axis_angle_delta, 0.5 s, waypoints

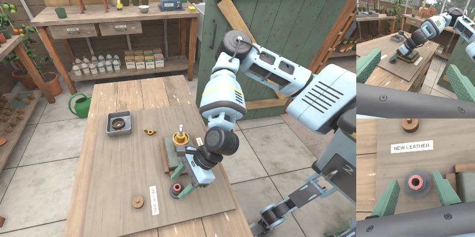R 565 -292 54, 60 -4 -80, -9 -100 -2, 56. L 413 92 293, 15 -99 -7, -99 -15 0, 110. Base. Camera 677 -74 604, -31 -63 -71, -90 44 1

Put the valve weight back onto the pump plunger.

right position: 0.6 -0.1 -1.8; rotation: 0.18 -0.90 0.39 0.1
left position: 0.0 0.0 0.0
base: 0.0 0.0 0.0
